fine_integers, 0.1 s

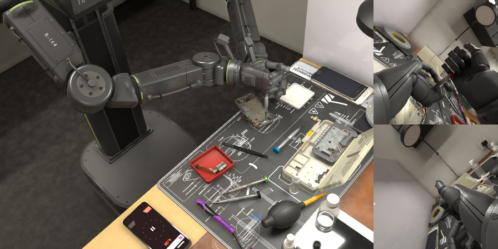R 563 189 160, 40 91 -2, 91 -40 5, 0, tips 46 84 65, 19 39 47, 4 38 45, -11 35 39, -24 36 53. L 547 132 81, 39 -92 0, -92 -39 0, 0, tips 14 -29 90, 19 -45 92, 5 -37 53, -8 -35 47, -18 -35 43. Base. Camera 937 -415 763, -53 39 -75, 69 72 -11
56297,18863,15968,-15117,-10401,-15299,0,4563,8362,6490,1937,3911,4736,404,3779,4519,-1089,3530,3923,-2386,3561,5278,54743,13159,8143,14934,-9917,15021,9,1389,-2852,9037,1857,-4518,9178,526,-3725,5306,-816,-3529,4714,-1827,-3520,4263,0,0,0

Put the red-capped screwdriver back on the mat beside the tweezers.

56295,18925,15971,-15051,-10367,-15327,0,4629,8384,6554,1950,4068,4651,405,3956,4422,-1101,3665,3862,-2454,3652,5158,54690,13176,8036,14634,-10204,14639,0,1591,-3563,8740,1754,-3779,8706,523,-3680,5332,-868,-3584,4706,-1800,-3522,4257,11,-1,0
